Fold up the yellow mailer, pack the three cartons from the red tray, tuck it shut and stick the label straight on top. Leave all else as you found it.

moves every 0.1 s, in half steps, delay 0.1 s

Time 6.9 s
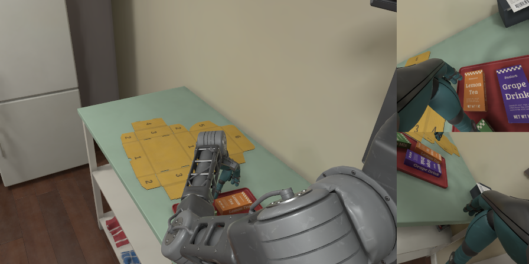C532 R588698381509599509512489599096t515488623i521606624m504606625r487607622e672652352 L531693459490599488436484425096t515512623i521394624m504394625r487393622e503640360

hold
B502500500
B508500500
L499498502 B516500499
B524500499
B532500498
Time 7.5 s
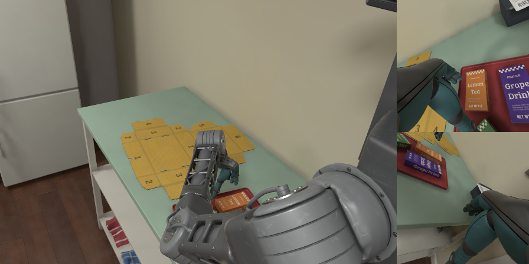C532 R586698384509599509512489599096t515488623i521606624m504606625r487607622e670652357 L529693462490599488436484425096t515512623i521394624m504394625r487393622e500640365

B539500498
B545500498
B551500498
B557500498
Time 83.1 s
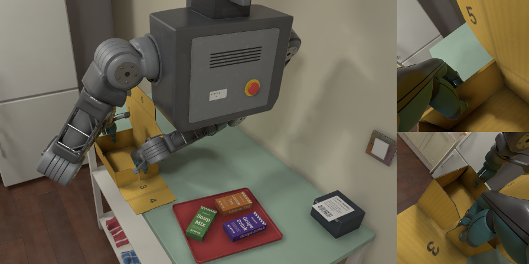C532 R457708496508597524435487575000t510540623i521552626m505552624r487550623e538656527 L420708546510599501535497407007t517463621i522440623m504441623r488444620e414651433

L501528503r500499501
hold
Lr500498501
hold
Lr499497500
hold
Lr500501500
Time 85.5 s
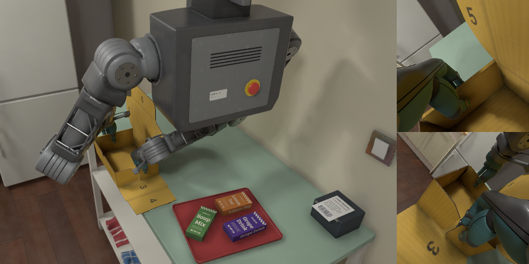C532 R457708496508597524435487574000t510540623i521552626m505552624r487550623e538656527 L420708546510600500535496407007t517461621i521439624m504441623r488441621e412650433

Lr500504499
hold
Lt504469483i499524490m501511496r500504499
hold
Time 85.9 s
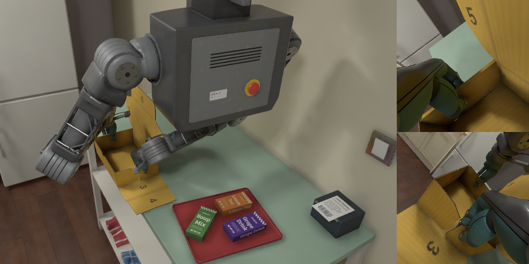C532 R457708496508597524435487574000t510540623i521552626m505552624r487550623e538656527 L420708546510600500535496407003t516459621i521439624m504441623r488444620e412651433

hold
Lt506466481
hold
L497502501499500502500t505473487i504519493m500507497
L497500501t502491496i502506498m500503499r500501500
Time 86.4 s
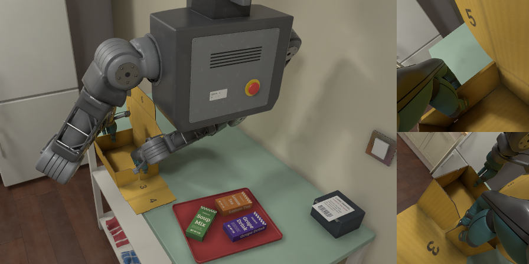C532 R457708496508597524435487574000t510540623i521552626m505552624r487550623e538656527 L420707546510600500535497406003t515460622i517441624m504442624r488445620e412650434

L497498501t500501500i499499500m500499500r500499500
Lt499503500i497497500m500497500r500496500
L497498501t499504500i498495500m500495500r500494500
L498484499t499520501i499481501m500485501r500480501
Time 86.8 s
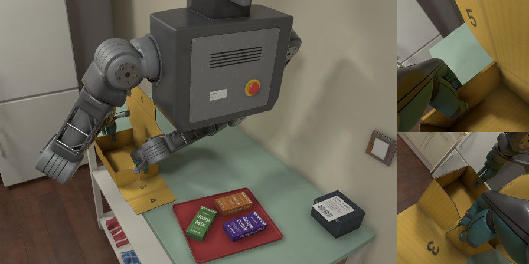C532 R457708496508597524435487574000t510540623i521552626m505552624r487550623e538656527 L420707547509600500535497406012t515465622i517437624m504439624r488440620e412650434

L500470500t499532500i501477501m500479501r500474501
L503460499t500527501i502482501m500484501
L503458499500502500500t500513500m500488500
L500458504502506501500t500501501i503498500r500496500
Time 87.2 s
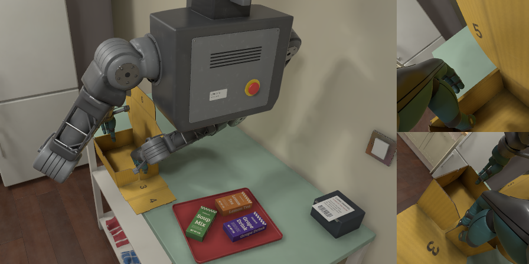C532 R457708496508597524435487574000t510540623i521552626m505552624r487550623e538656527 L419698547509600500534497406060t515493624i518416625m504418625r488416621e410649433

L496462509506510502500
L491472518509518504500
L489486521514524503500
L488494525516526504500i501499500
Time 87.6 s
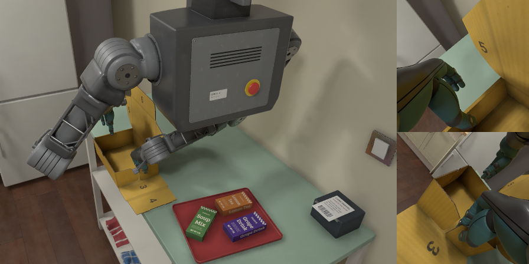C532 R457708496508597524435487574000t510540623i521552626m505552624r487550623e538656527 L417693551507600506521505402060t515491624i520416625m504416625r488415621e406646434

L488496523515526506500
L493498517509518504500
hold
L503510499
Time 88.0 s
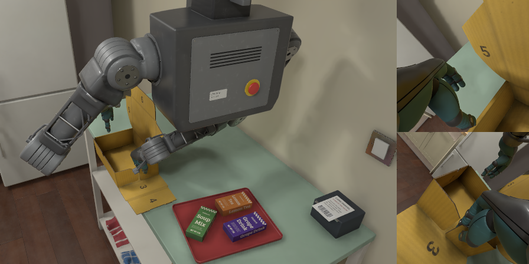C532 R457708496508597524435487575000t510540623i521552626m505552624r487550623e538656527 L416693554505599511511511401060t515491625i521416625m504416625r488415621e403644435

L503518499
L503522499
L502522496
L502524494
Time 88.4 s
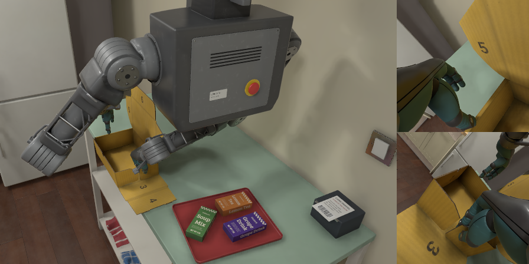C532 R457708496508597524435487575000t510540623i521552626m505552624r487550623e538656527 L416695554506599511511511401061t515492624i521416625m504416625r488415621e404644435

L505532493t500499500
L506540490
L505546487t500497500
L506546485
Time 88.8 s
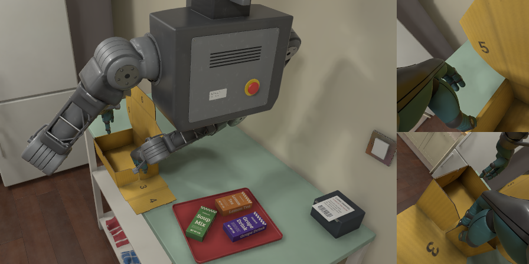C532 R457708497508597524435487575000t510540623i521552626m505552624r487550622e538656527 L415695554506599510511510401062t515493624i521416625m504416625r488415621e404645435

L507546488t500497501
hold
Lt499497502
Lt499496502
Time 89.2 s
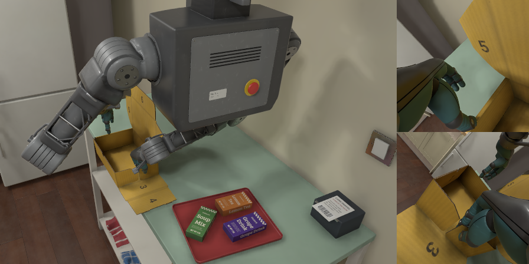C532 R457708497508597524435487575000t510540623i521552626m505552624r487550622e538656527 L415696554506599509511508401062t516492624i521416625m504416625r488415621e404645436

L508548486
L508552486t499495502
L509556484
L509560484
Lt499494501
hold
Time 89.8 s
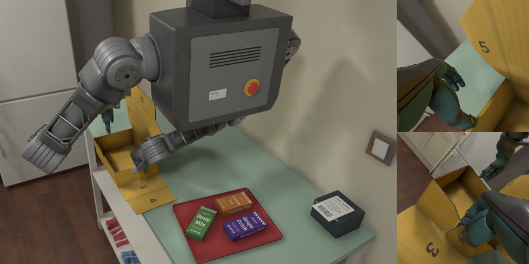C532 R457708497508597524435487575000t510540623i521552626m505552624r487550622e538656527 L415695555506599508511508401062t515493625i521416625m504416625r488415621e404645436

Lt498493500
hold
L509556484
L505538487t498493501
L504516491t499491500i500506500m500506500r500506500
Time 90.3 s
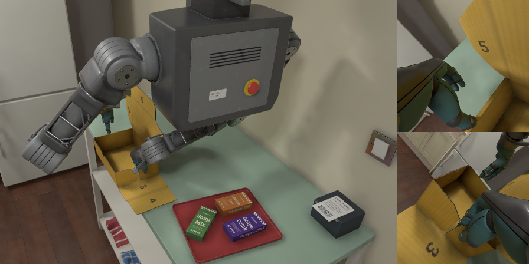C532 R457708497508597524435487575000t510540623i521552626m505552624r487550622e538656527 L416696554506600507511507401060t515491624i521416625m504416625r488415621e404645436

L506498491505494498500t500487500i500512500m500512500r500512500
L509486489502486496500t500489500i500512500m500512500r500512500
L516486481497478497500t500498500i500504500m500504500r500506500
L519498473489472495500t501490498i500506499m500503499r500505500
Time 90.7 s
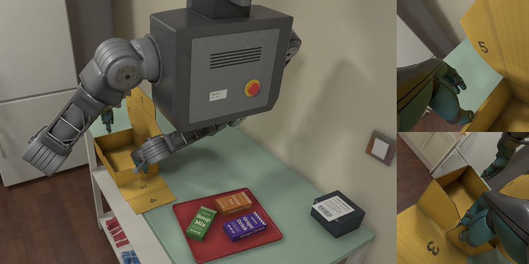C532 R457708496508597524435487575000t510540623i521552626m505552624r487550623e538656527 L417693551507600506520505402037t515479625i521427625m504427625r488427621e405646434

L520514471487472495500t500498500i500504500m500503500
L513524477489478495500t500497500i500505500r500505500
L510538487494488498500t500499501i500504501m500504501r500505500
L504546495t500497500i500505500m500504500r500505500
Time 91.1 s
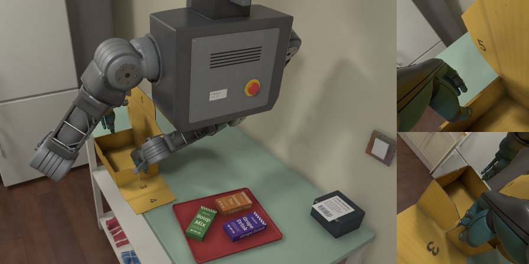C532 R457708496508597523435487575000t510540623i521552626m505552624r487550623e538656527 L420697547509600500534497406031t515476624i521431625m504430625r488431621e410649433

L503546499t500496500i500505500m500505500r500505500
L503544499t500495500i500506500m500505500r500505500
L500542500i500506500m500505500r500505500
L501540498t500496500i500506500m500505500r500505500
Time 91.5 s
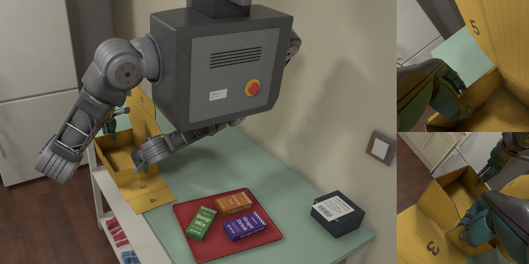C532 R457708496508597524435487575000t510540623i521552626m505552624r487550623e538656527 L420706546509600500535497406020t515471624i521437626m504435625r488437622e413651433

L503524499t500496500i500506500m500505500r500505500
Lt500496500i500501500m500505500r500505500
Lt500495500m500505500r500505500
L503504497498500499500t499495500i500500499m500505500r500505500
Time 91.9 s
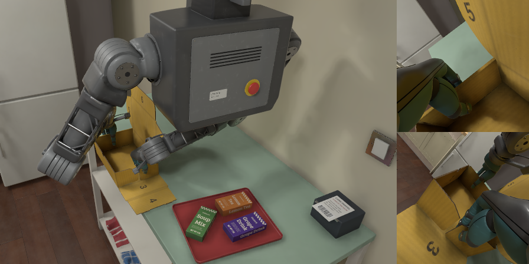C532 R457708496508597524435487575000t510540623i521552626m505552624r487550623e538656527 L420709547509600500535497406011t516467624i521440626m504441625r488443622e414651433

Lt499495500m500505500r500505500
Lt500495500m500500499
L503504497t502484494i499511496m500505497r500503499
Lt504469484i499520492m501510494r501505498
